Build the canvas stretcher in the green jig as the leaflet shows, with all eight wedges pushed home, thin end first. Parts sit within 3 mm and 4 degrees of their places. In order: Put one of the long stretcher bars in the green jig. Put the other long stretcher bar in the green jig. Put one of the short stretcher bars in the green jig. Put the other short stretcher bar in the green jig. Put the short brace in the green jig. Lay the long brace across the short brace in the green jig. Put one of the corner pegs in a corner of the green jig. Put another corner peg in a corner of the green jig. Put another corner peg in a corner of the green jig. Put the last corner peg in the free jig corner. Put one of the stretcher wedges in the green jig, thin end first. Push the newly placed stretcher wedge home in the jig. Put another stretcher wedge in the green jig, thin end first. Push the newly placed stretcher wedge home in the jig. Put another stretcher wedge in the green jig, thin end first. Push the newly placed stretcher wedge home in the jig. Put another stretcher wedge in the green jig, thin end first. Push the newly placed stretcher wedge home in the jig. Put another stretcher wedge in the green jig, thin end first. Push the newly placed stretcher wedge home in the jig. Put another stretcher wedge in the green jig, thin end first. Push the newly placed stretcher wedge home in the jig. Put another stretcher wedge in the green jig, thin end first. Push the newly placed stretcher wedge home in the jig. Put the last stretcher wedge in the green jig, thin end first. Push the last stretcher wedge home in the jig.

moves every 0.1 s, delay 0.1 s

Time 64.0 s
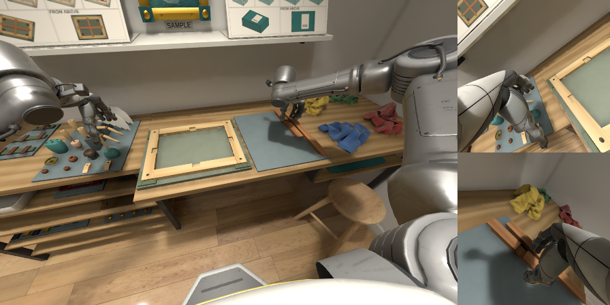C546 R576609412499600500591500542049t513518634i525583636m507584635r488584632e603530331 L401577347500600500523500403104t509510633i525388635m506387635r489387631e355566261 E487546

R506506502500510499500
R502510500
R500508499500501500500
hold
hold
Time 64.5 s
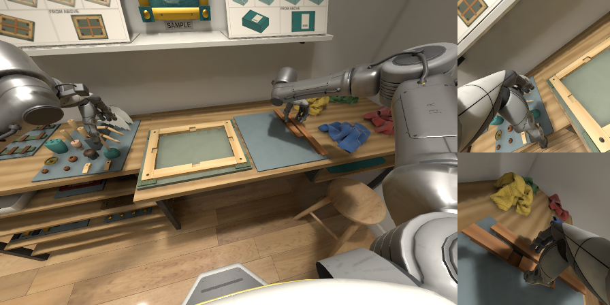C546 R581612413500600500597500526049t513518634i525583636m507584635r488584632e600533333 L401577347500600500523500403104t509510633i525388635m506387635r489387631e355566261 E487546

hold
hold
R499499499
R498499499
hold
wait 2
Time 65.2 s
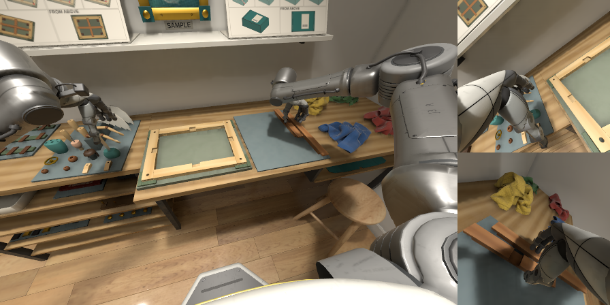C546 R580612413500600500597500525049t513518634i525583636m507584635r488584632e600533333 L401577347500600500523500403104t509510633i525388635m506387635r489387631e355566261 E487546

R495504497500500502500
R491509495499500503500
R493509496
R498506498
R500504499
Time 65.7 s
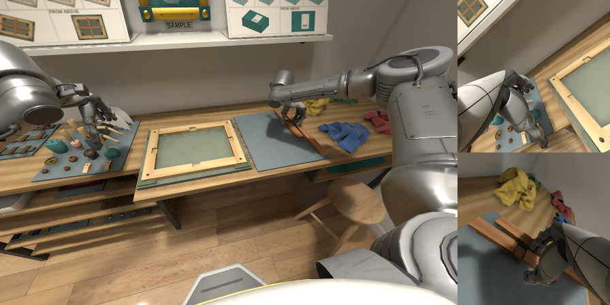C546 R577616412498600499597503526049t513518634i525583636m507584635r488584632e599534334 L401577347500600500523500403104t509510633i525388635m506387635r489387631e355566261 E487546

R500503498
R496501498
R493500497
R490499496
R490500496m499498500
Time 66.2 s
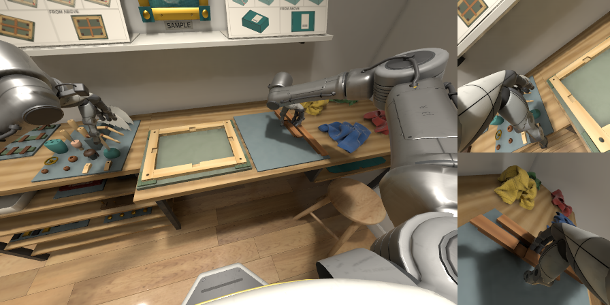C546 R576617412498600499597502525050t513518634i525584636m507585635r488584632e599535334 L401577347500600500523500403104t509510633i525388635m506387635r489387631e355566261 E487546

R493500498
R497499499i499499500
R500496499m500497499
R502492499m500497499
R502492499
